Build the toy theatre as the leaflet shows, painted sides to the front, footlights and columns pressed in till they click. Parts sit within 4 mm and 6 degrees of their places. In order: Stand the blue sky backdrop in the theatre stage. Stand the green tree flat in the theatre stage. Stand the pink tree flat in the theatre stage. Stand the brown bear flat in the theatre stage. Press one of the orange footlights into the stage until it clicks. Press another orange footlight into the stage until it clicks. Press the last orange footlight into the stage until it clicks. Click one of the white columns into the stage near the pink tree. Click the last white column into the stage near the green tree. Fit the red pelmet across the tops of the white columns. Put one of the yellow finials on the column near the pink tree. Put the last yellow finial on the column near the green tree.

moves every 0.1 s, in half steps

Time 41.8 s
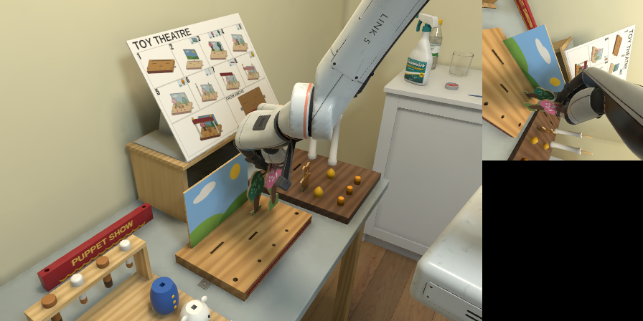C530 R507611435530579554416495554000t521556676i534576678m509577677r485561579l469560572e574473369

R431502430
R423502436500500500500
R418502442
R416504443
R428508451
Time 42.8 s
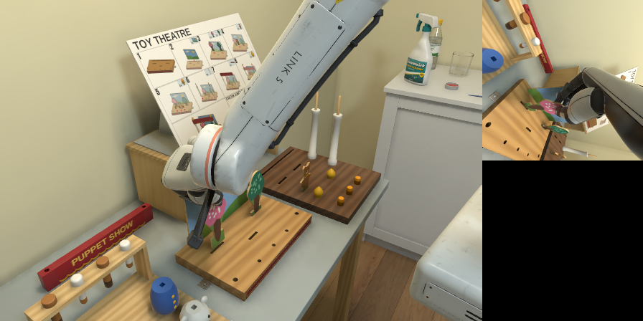C530 R476616411531578554416495554000t521556676i534576678m509577677r485561579l469560572e553485359

hold
R503498500
hold
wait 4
R504498501
hold
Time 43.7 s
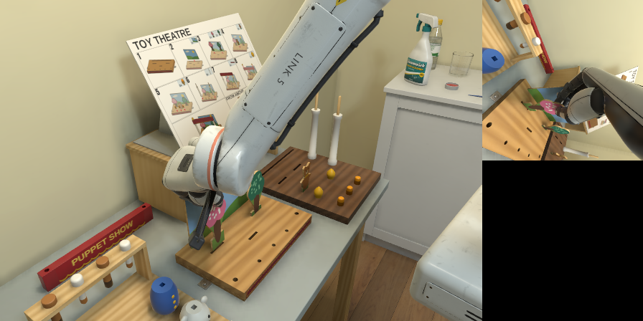C530 R476616411530578554416495554000t521556676i534576678m509577677r485561579l469560572e553485360

hold
hold
R501498501500502500500i497489496
R501500501500504500500
R503500500501504501500
R504500498500504503500
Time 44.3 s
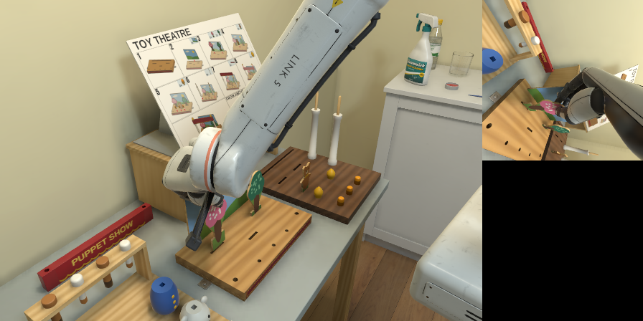C530 R476617411531578554417495556000t521556676i534576678m509577677r485561579l469560572e552485359

R503500500
R503502500
R503504500
R503506500
R503506500
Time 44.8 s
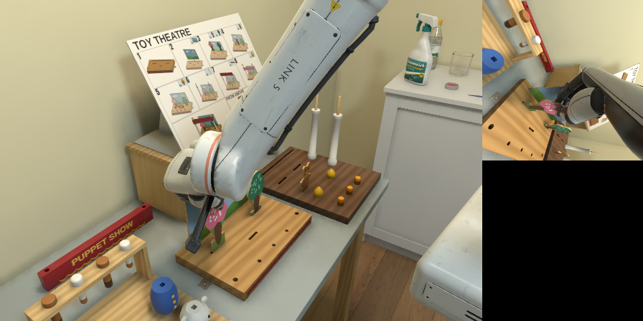C530 R476618411531579553418494557000t521556676i533576678m509577677r485561579l469560572e551486359

R503504500
R501502499
R503504500
hold
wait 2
R503492500
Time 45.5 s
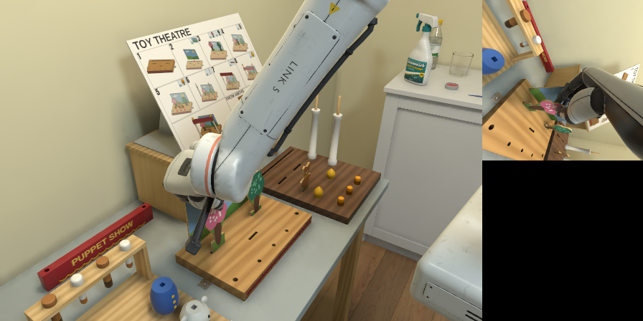C530 R476619411531579554418494557000t520556676i533576678m509577677r485561579l469560572e551486359

R503482500
R503484500
hold
hold
R501498501
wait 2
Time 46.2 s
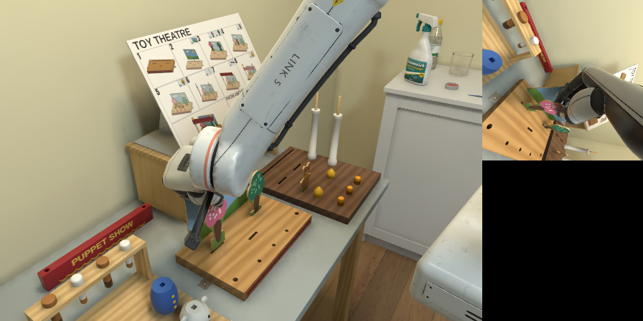C530 R476616411531579553418494557000t521556676i533576678m509577677r485561579l469560572e552485359

hold
R501500499501502501500
hold
R501500499500502503500
R501502499500502503500
R501506499
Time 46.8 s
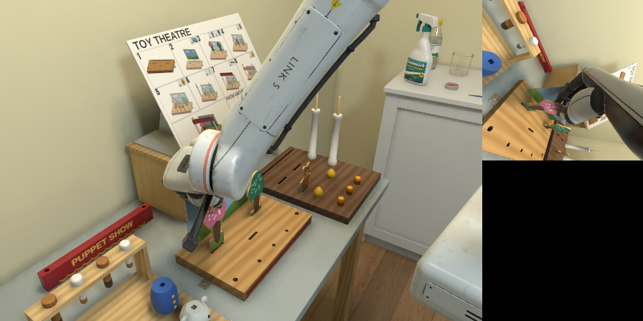C530 R476617411531579553419493558000t521556676i533576678m509577677r485561579l469560572e552486359

R500506500
R501506501
R504504501
R503504500
R503502500
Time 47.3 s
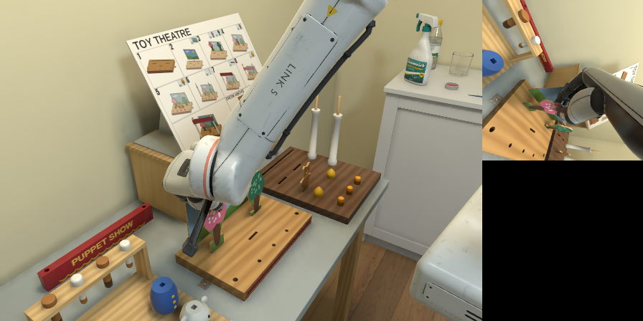C530 R476619411531579553419493558000t521556676i533576678m509577677r485561579l469560572e550487359

R503502500
hold
hold
hold
R504500501504496504500
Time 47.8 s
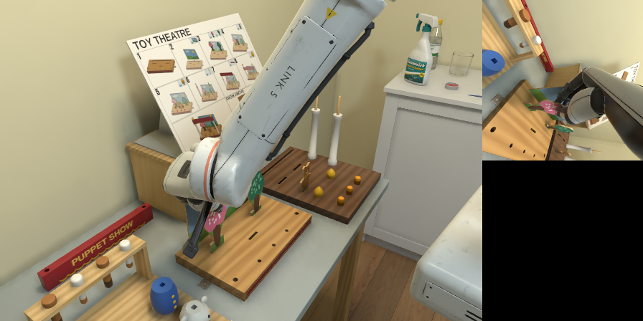C530 R476620411531579554419492558000t521556676i533576678m509577677r485561579l469560572e550487359

R506502500509492508500
R510506498512488514500
R508510497515484516500
R507510495514482518500
R505510494511484515500
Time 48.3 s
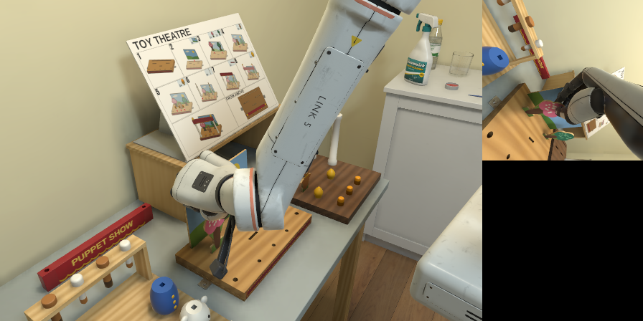C530 R476621411513575565414475545000t521556676i533576678m509578678r485561579l469560572e549488357

R506510497
Rt502513496i498491497m500493497
R501502501501500501500t501504499i499497499m500498499
Rt500499500i500501500m500501500
Rt500499500
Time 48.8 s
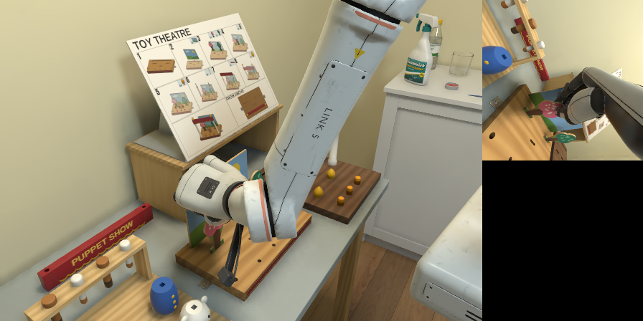C530 R476623410509574567414472543003t521555677i534578679m509580679r485561579l469560572e548489357

R503498500t500498500i500501500m500501500
Rt500498500i500502500m500502500
Rt500495500i500508500m500505499r500499502l500499502
Rt501495500i500506499l500500504
Rt501497500m500502500r500497508l501498505
Rr500498505l502497508
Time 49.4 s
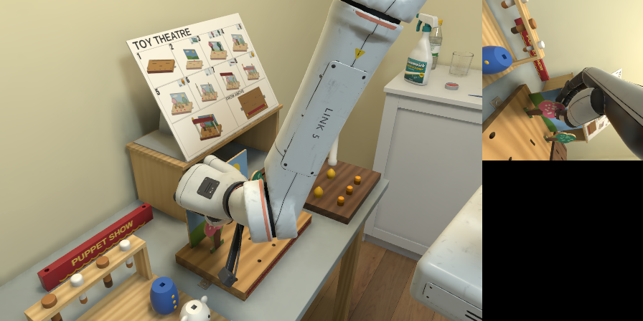C530 R476623410509574567414472543014t521549677i534584678m509585678r485560583l468559576e548489357

Rr500498509l501498505
R503490500r500499507
R503482503r500499506l500500502
R513470512499500499500r500500503l501500502
R524464524t500497500i500503500m500503500l501500502
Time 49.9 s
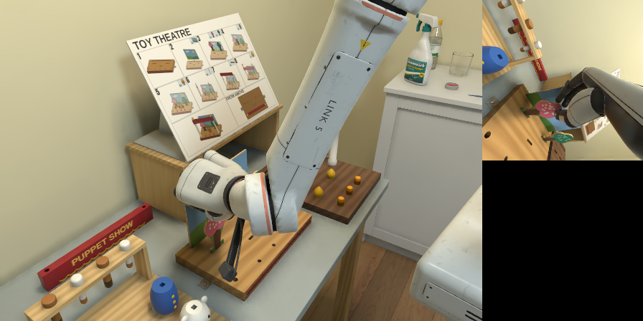C530 R477620411510574567414473543014t521549677i534585678m509584678r486557593l469556582e551486358

R540460542496502499500l501500502
R557466559493504496500i500502500l500499502
R569472570491504495500
R575480576493504496500
R576486577493504496500l501500500
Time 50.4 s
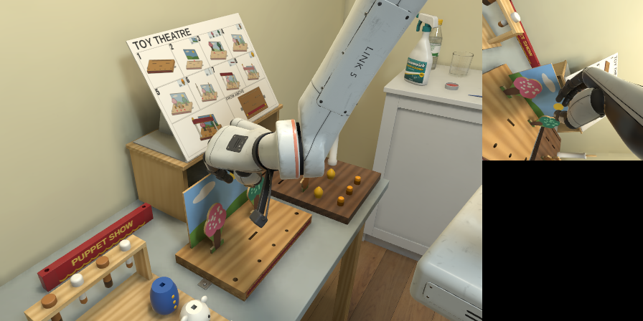C530 R490612425513577562414478546019t521546677i534587678m509587678r486557594l469556584e566477366

R575490576493504496500
R575494576493504496500
R577498575493504496500
R576506574494504495500
R574514573494504495500
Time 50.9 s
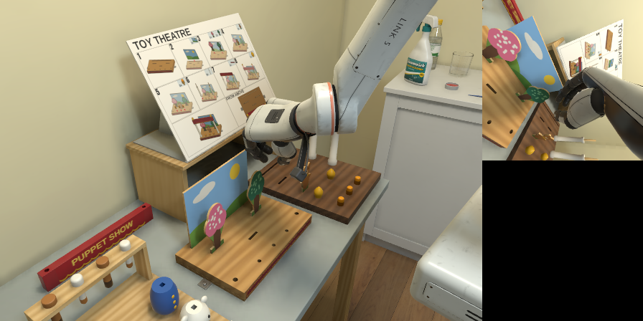C530 R513612447519581555415486550019t521546676i534587678m509587678r486557594l470556584e578472374

R572528570494504495500
R569540567493504496500
R564550563493506496500
R559554556494504495500
R545554543497502497500
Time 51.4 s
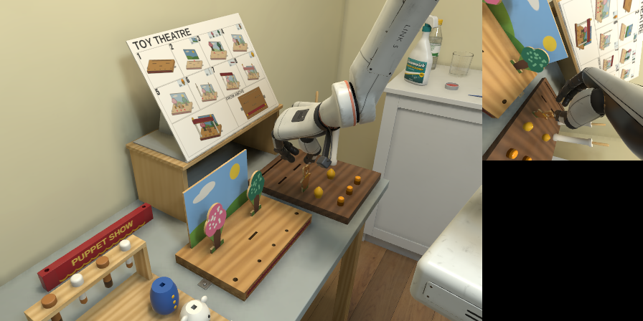C530 R532623465525584548416494554019t521546676i534587678m509587678r486557594l470556584e579476387

R531552528499502499500
R516544512
R506534503
R500518500
R501508499
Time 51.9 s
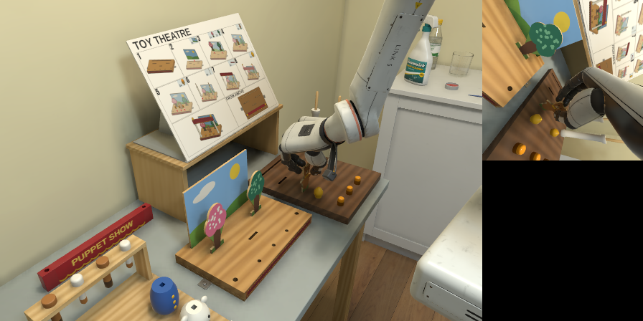C530 R536634469526585547416496555019t521546676i534587678m509587678r486557594l470556584e574482397

R501502499
hold
hold
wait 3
R500500497
hold
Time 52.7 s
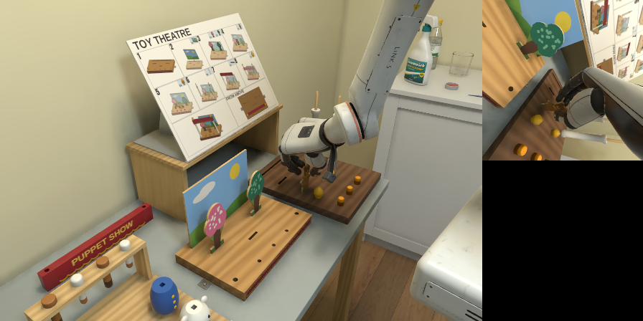C530 R536635468526584547416495555019t521546676i534587678m509587678r486557594l470556584e573483397

hold
hold
R501498499499500501500t500504500i500496500m500496500
Rt500504499i500499500m500497499r500500499
Rt500501500i500499500m500498500r500500501
R500500500t500501500i500499500m500498500r500499500
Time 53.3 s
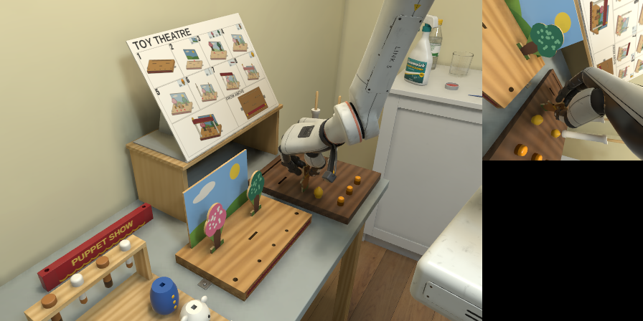C530 R535635468525585546416495555014t521549676i534585678m509584678r486557594l470556584e573483397

Rt501506499i499496499m500497499r500500498l500500498
Rt500503500i500496500m500495500r500500499l500500501
Rt500503500i500496500m500495500r500500501l500500501
Rt499501501
Rt500503500i500496500m500495500r500500501
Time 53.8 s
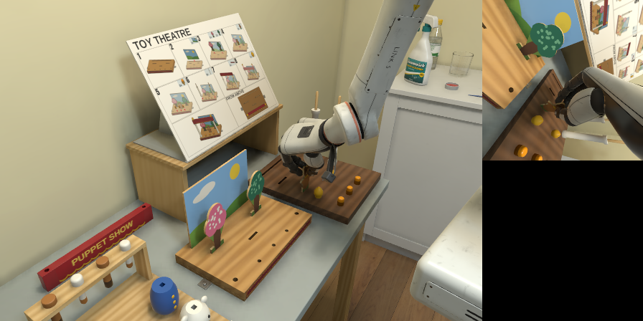C530 R535635468525585546416495555004t521553676i533580678m509578678r486557594l469556585e573483397

Rt500503500i500496500m500495500
Rt500499500i500496500m500499500
Ri500495500m500501499
Rt500506498i500499499m500497498r500500499l501500499
Rt501514496i499497498m499493497r500500496l501500496
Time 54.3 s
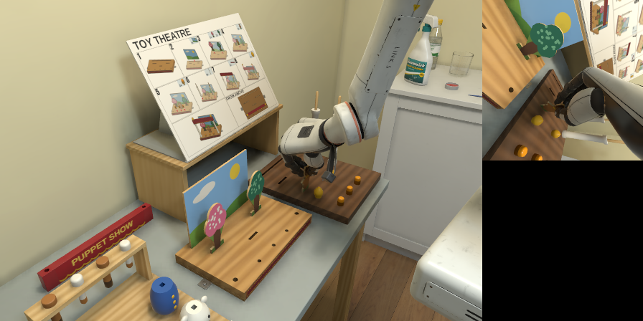C530 R535635468525585546416495555002t521553676i534576678m509576678r486557594l470556584e573483397

Rt502520493i498494497m499490496
Rt502519494i498492497r500500496l501501496
R503496500m499490496r500500496l501501496
R503490500r500500496
R501480499r500501496l500501497
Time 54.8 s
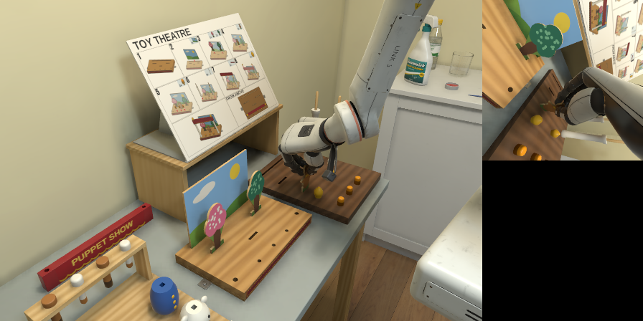C530 R535635468525585546416495555000t521555676i534577678m508575678r486557587l470557578e574482397

R500468500r500501496l500501497
R499456499
R497448494500502500500r500501496l500501497
R486448482
R473454465
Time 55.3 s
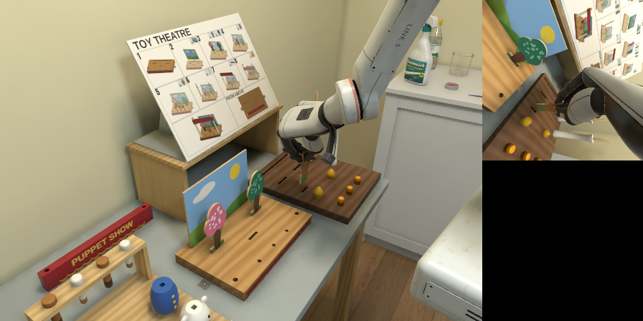C530 R534623467525585546417495555000t521555676i534577678m508575678r486558582l469558574e580476388

R459464447r499502498l500501498
R447476433
R441486425
R439494421r500502499
R439500421
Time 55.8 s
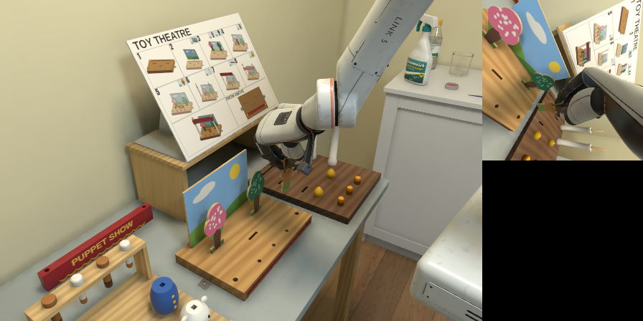C530 R518617447526584547417495555000t521555676i534577678m508575678r486560580l469559572e578473376

R438504422
R438512422
R441518422
R447524428
R456528441
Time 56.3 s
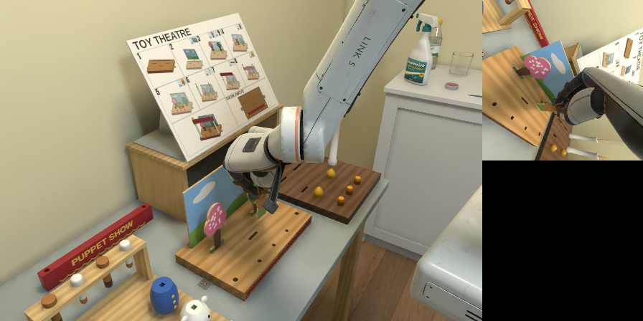C530 R501622426526584547417495555000t521555676i534577678m508575678r486561579l469559572e567477369

R468530455
R482526473
R492520488
R500512497
hold
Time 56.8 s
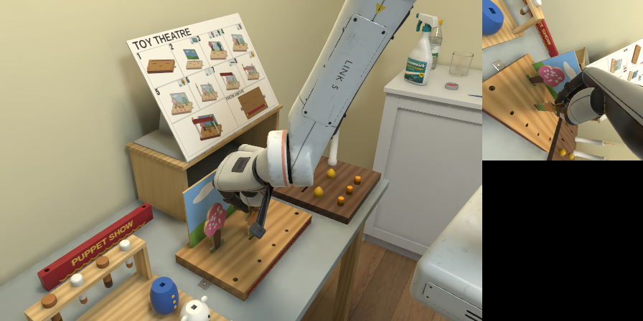C530 R497628421526584547417495555000t521555676i534577678m508575678r486561579l469559572e559481367

hold
R503498500
Rt501517494m500490495
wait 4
R503498503
hold
hold
R503498500
hold
hold
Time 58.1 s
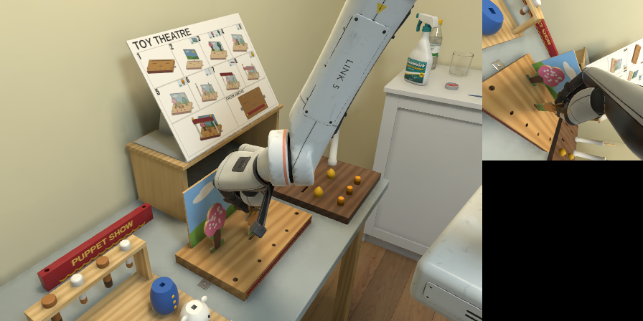C530 R497628421526585547417495555000t521555676i534577678m509575678r486561579l469559572e559481367

R503500500500496497500
R500500500500494497500
R500500500500494497500
R501502501501494496500
R501504501500496497500
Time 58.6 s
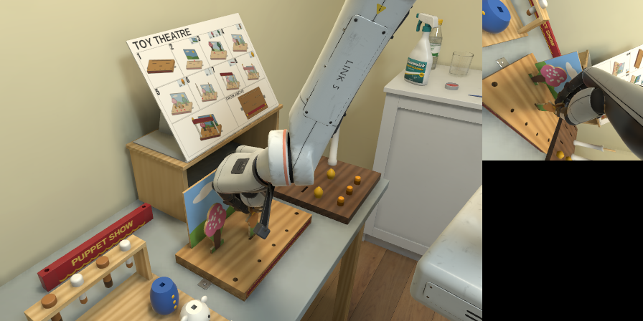C530 R497628421527583548414498551000t521555676i534577678m509575678r486561579l469559572e559481367

R501506501
R503504500
R503504500i498493497m499489494
R503504500
R501504501
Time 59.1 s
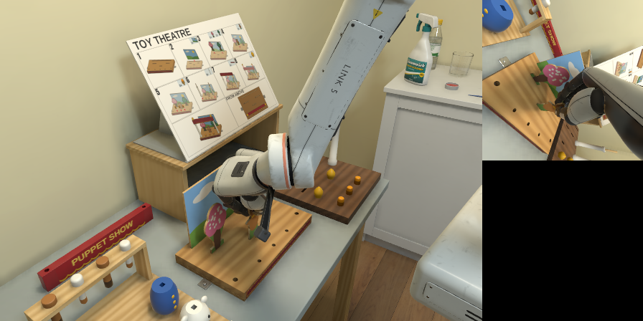C530 R497630421526584548414498551000t521555676i533577677m510574678r486561579l469559572e557482368

R501504501
hold
hold
hold
R506502503504498504500
R509504502509494508500
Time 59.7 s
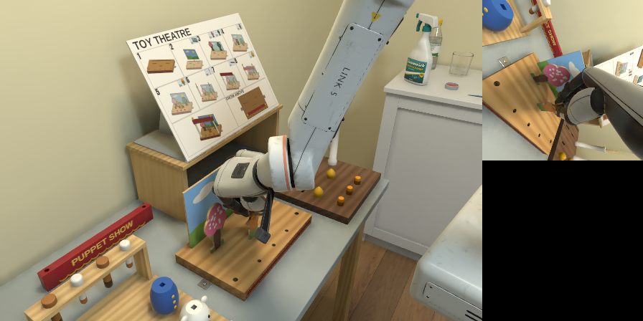C530 R497631421525583549414496550000t522555676i533577677m510575678r486561579l469559572e556483368

R510508501511488515500
R510510498514484521500
R508512494511484521500
R504512493508486518500
R503510497505492510500
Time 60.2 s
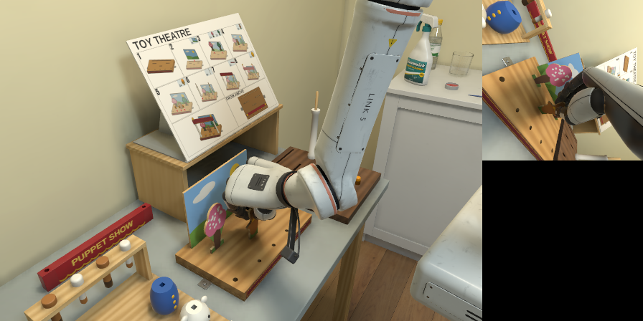C530 R498633421505581559410478538000t521555676i533577677m510575678r486561579l469559572e552486369

R501506499t501513496i499495498m498491495
Rt500504499i500498500m499497499
Rt500499500i500501500m501500500
Rt500498500m501501500
Rt500498500i500502499m500501499
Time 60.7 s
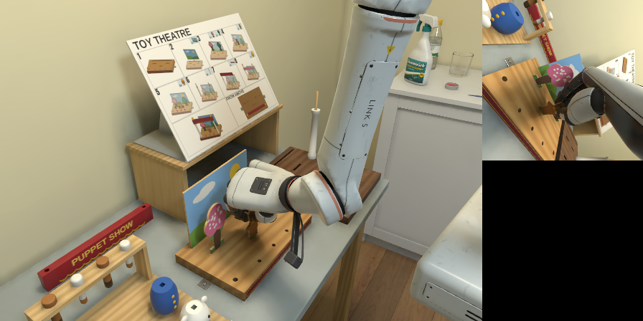C530 R497634420504580560410477537002t521554676i533578678m510577679r486561579l469559572e551487369

Rt500498500i500502500m500502500
Rt500495500i500505500m500507499r500499502l500499502
Rt500495500m499508500
Rt500497500m499506499r500497508l501497507
Rm499502500r500498506l501498504
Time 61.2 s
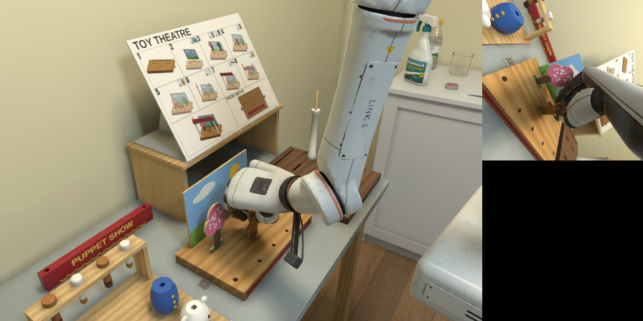C530 R497634420504580560410477537015t521548676i533584677m509585678r486559583l469558575e551487369

Rt500501500l501498508
R503492500r500500503
R503482503r500500503l501499506
R508474510499496501500r500500503l501500503
R516472518496492502500t500497500i500504500m500503500r500500503
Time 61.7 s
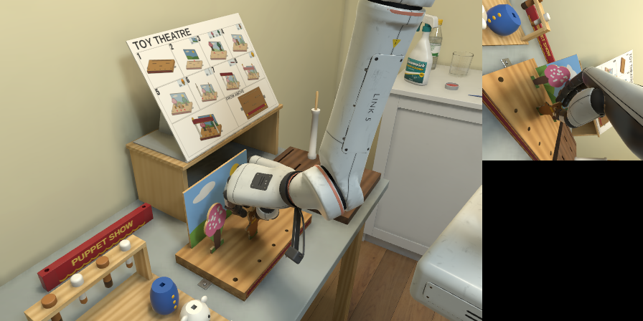C530 R498631421503580559410477536014t521548676i533584678m509585678r486558590l470555584e554485369

R527478530492488500500t500493500i500507500m500506500r500500503
R537488539487486499500
R547498543484484497500r500499502
R552502544484482497500
R552506541484480497500
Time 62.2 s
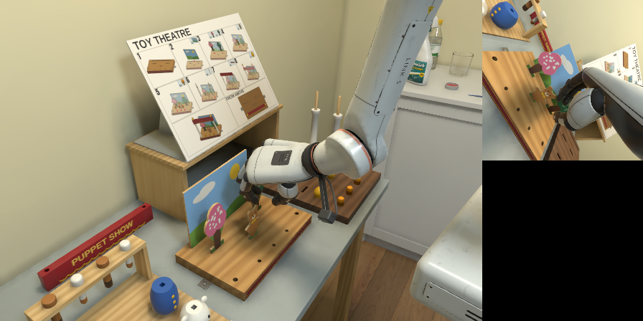C530 R507629431497586550405482525027t521542676i533591678m509591678r486557593l470556585e568478380

R550506540486482498500
R549506539486484498500
R547504537486484498500
R550504534486484498500
R551506530486484498500
